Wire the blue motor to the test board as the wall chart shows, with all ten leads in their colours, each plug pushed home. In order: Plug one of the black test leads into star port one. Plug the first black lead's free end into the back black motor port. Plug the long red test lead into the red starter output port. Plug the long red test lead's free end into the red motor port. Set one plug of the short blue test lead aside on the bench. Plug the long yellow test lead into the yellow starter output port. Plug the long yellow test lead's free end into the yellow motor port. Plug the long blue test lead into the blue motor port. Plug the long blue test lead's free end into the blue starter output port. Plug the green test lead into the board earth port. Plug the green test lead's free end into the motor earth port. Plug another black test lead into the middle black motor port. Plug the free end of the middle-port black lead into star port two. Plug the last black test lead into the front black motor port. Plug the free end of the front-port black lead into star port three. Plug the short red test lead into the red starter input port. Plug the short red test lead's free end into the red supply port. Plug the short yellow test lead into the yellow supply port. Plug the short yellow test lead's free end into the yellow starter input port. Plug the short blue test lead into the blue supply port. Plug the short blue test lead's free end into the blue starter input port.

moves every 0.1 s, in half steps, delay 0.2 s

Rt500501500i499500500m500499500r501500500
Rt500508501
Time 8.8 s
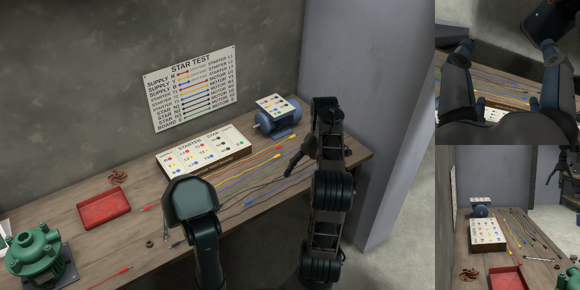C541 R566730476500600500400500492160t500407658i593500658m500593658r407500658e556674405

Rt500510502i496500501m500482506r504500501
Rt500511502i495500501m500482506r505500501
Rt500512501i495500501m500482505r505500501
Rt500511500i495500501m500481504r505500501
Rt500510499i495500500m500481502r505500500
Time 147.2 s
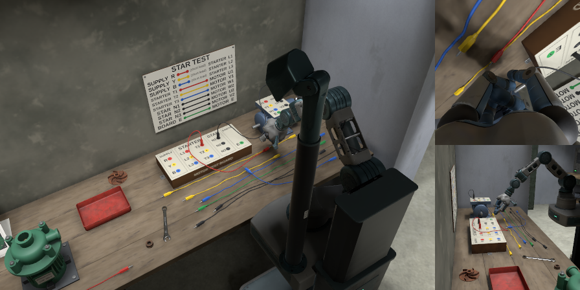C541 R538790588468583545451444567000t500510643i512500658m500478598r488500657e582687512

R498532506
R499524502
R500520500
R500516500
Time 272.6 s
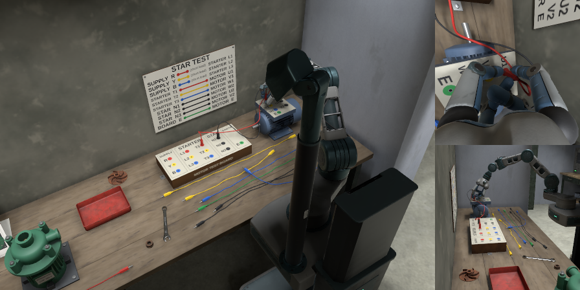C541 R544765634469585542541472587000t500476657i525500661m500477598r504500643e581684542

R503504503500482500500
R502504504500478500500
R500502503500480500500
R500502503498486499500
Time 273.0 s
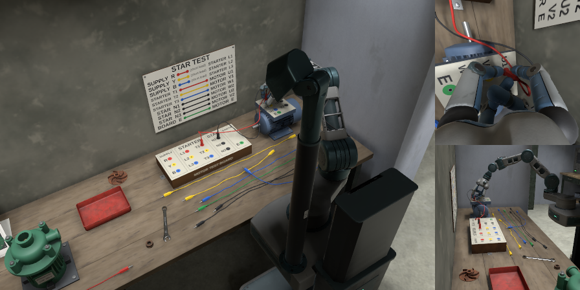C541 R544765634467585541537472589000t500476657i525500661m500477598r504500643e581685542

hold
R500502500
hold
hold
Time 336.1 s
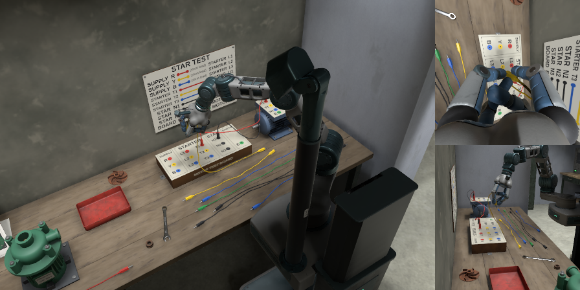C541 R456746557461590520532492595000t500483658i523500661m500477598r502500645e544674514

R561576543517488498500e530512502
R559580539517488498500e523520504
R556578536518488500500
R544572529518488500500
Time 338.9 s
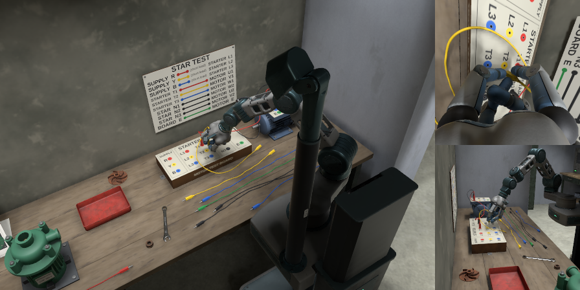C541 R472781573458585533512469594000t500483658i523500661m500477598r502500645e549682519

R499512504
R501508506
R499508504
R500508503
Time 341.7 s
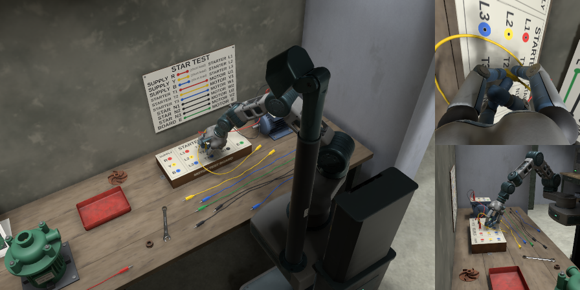C541 R470787575461585534518470594000t500483658i524500661m500477598r502500645e542687521

hold
hold
Rt500497500i503500500r493500506
Ri505500500r489500506
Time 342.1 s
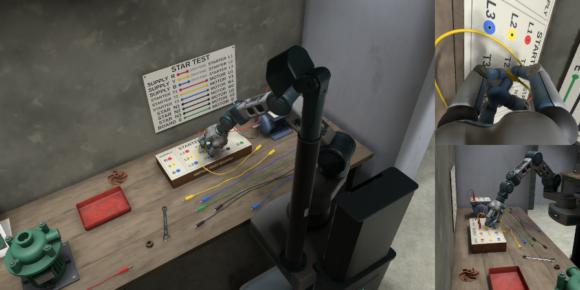C541 R470787575459586531511471595000t500483658i524500661m500477598r502500645e544687523

Rt500497500i506500500r489500506
R500500500i503500500r490500503
Rt500497500i499500500r490500502
Rt500497500i497500500r490500502
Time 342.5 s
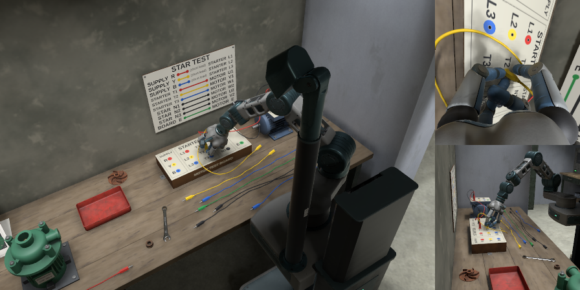C541 R470788575459586531511471595000t500481657i529500661m500477598r492500651e544687523

Rt500496501r490500503
Rt500497501
Rt500498501
Rt500500502r499500500
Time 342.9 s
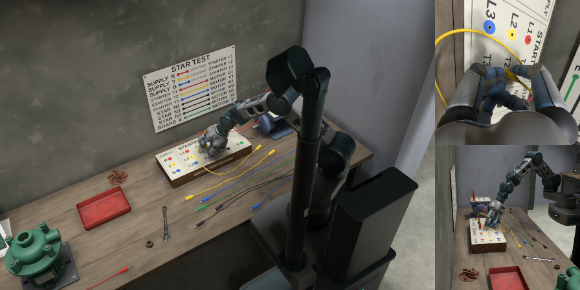C541 R470788575459586531511471595000t500479657i526500661m500477598r481500653e544687523

Rt500501502
Rt500502502
R499502502500500497500t500501500
R496496502503502487500t500500499
R493490502506506477500t500498498
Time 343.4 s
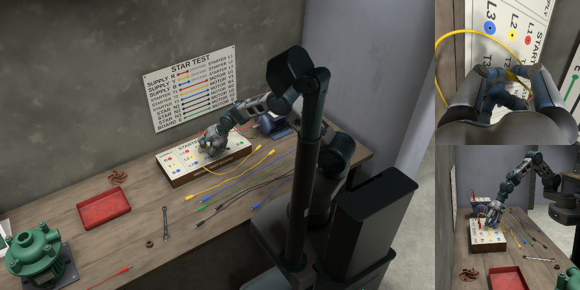C541 R470787575459586531511471595000t500481659i526500661m500477598r479500654e544687523

R487486500507508472500r500500501
R488484498507508470500i501500498r499500502
R490484499507506470500i503500498r500500502
R490484499507506470500r500500502
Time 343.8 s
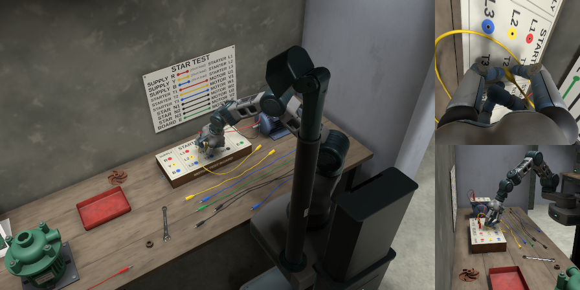C541 R469786575474590535509466594000t500480657i526500661m500477598r479500654e538687521

R488484498507508470500t500501501i501500499r500500502
R488486498509508471500i500500499
R491492498505504481500i500500499
hold
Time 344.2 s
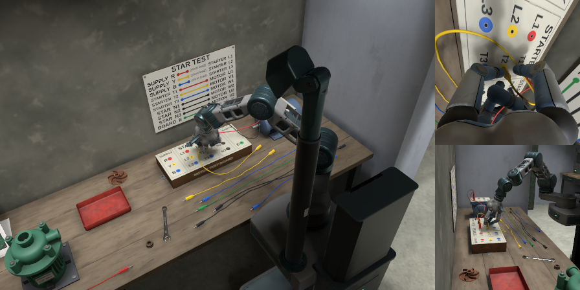C541 R467782575496591540505460591000t500480657i528500659m500477598r478500657e526688520

R502498501501502498500
hold
hold
Ri493500501r507500501
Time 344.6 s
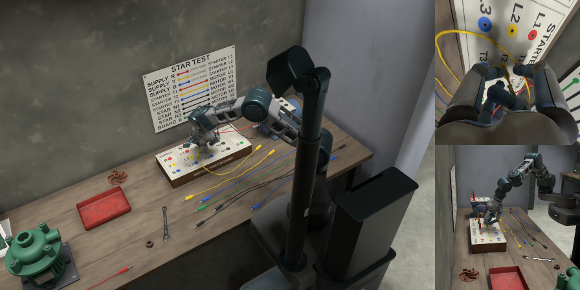C541 R467782575502591542504458591000t500480658i528500658m500477598r478500657e520689519

Ri485500495r516500493
Ri484500493r516500492
Ri484500492r516500491
Ri486500493r515500491
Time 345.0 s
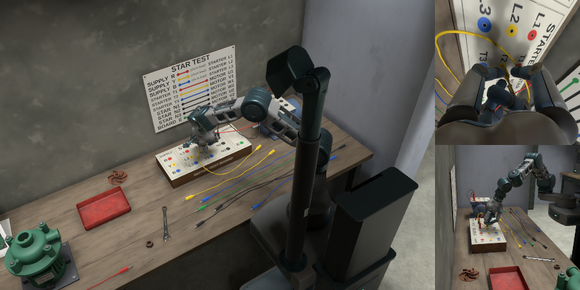C541 R467782575502591542504458591000t500480658i519500656m500477598r488500655e520690519

Ri487500493r514500490
Ri485500491r514500490
hold
Ri486500491
hold
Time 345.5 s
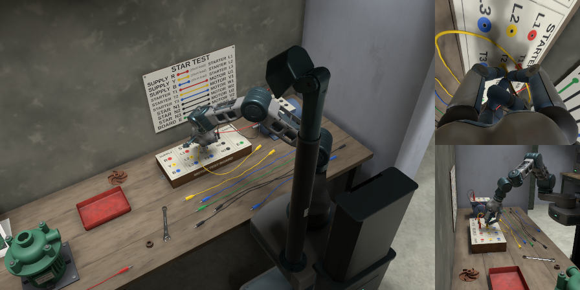C541 R467782575502591542504458591000t500480658i512500653m500477598r493500652e520689519

hold
R500508500
R500514500
R501518498
R501524498
R501528498
R503532500
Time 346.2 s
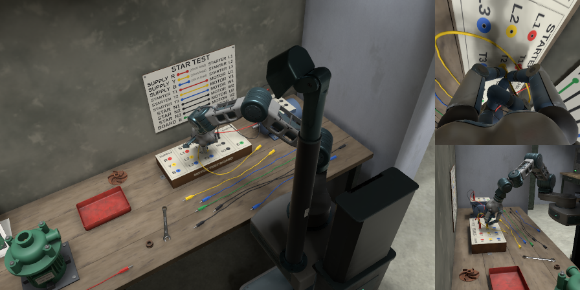C541 R467782575501590543505457590000t500480658i512500652m500477598r493500651e520690519

R502538501e497522503
R503540500
R501542498
R500544500
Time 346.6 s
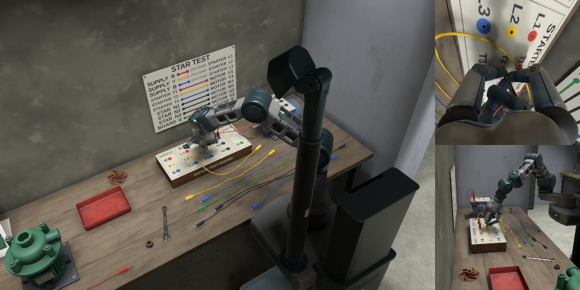C541 R467783575501590543506457590000t500480658i512500651m500477598r494500649e520691519

hold
R500534500
R500528500
R500522500
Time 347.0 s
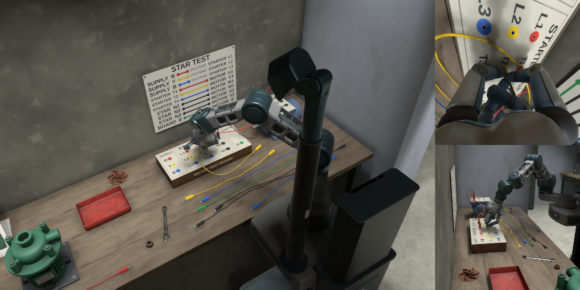C541 R467784575501590543506457590000t500480658i512500650m500477598r493500649e520692519

R500516500
R500510500
R500510500
hold
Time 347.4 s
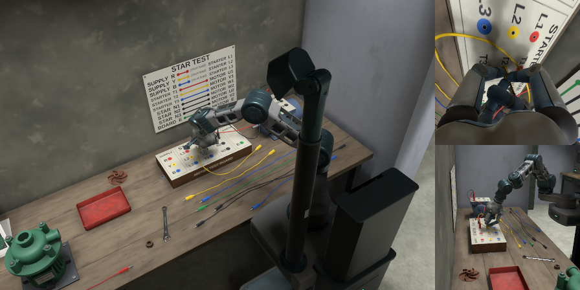C541 R467784575501590543505457590000t500480658i512500651m500477598r493500649e520692519

hold
Rt500487499i507500499r492500501
Rr493500499
Rt500488500r493500500
R500504500i508500500r491500501
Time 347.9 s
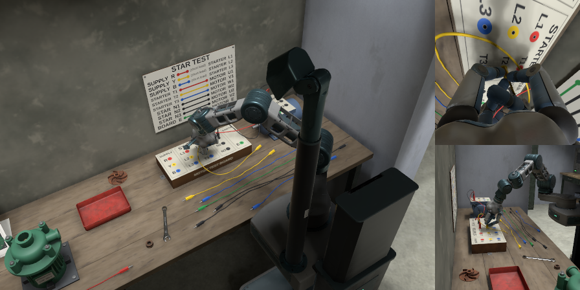C541 R467784575501591542505458590000t500477658i512500651m500477598r493500650e520691519

Ri505500501r488500504
Ri502500503r491500505
Ri495500502r500500503
Ri494500501r505500501
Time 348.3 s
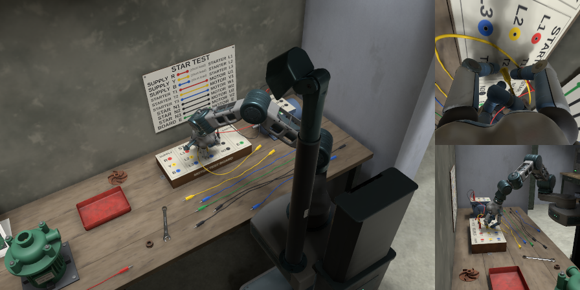C541 R467785575502591542504458591000t500466658i521500650m500477598r481500651e519692519

Ri496500502r504500502
hold
Ri501500503r499500503
Ri503500503
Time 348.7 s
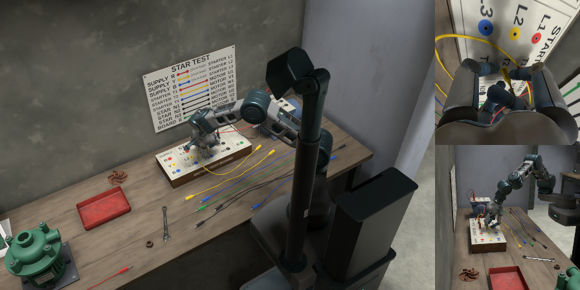C541 R467785575502591542504458591000t500465658i517500653m500477598r481500654e519692519

R500500500500498500500i503500503
R500494500498492496500
R500486497498486493500
R500478497495478491500
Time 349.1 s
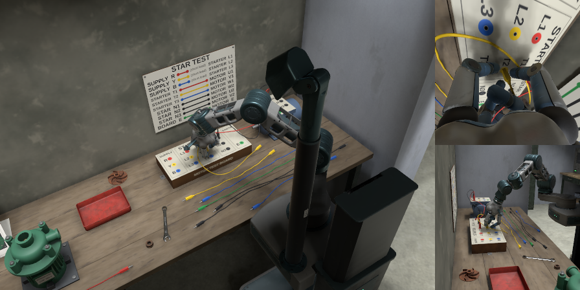C541 R467785575502591542503458591000t500465658i520500657m500477598r480500657e520692519

R501472496493470486500
R501468496493466486500
R497466495493466486500
R499464494493466486500
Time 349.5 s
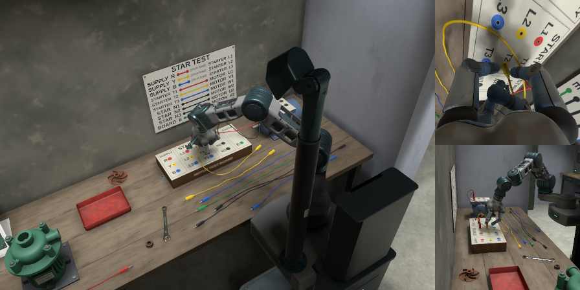C541 R467780574502592539483462591000t500465658i520500657m500477598r480500657e521689519

R501462496493466486500
R499458494492466488500
R499454494492466488500
R504456495492466488500
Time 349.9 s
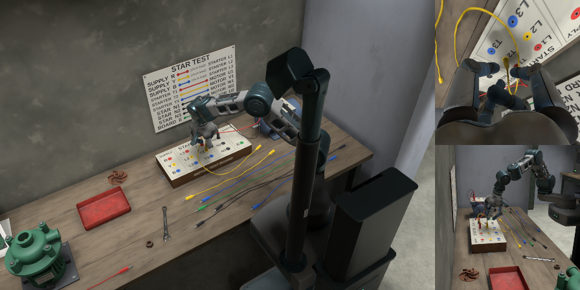C541 R467772573501594534457470585000t500465658i520500657m500477598r480500657e523685519

R507460498493466489500
R513470500493466489500
R519478505493466489500
R528486510493466489500
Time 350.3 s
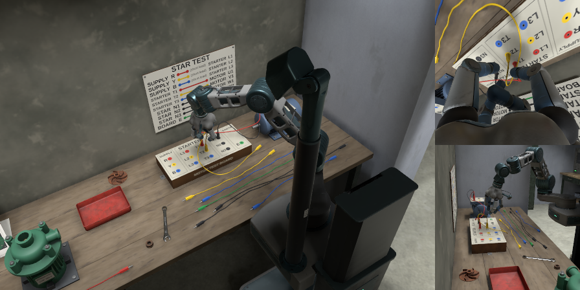C541 R468763572501596530434478572000t500465658i520500657m500477598r480500657e525680519

R537494515493464489500
R543502517492464491500
R546506520494466492500
R549508523494466492500
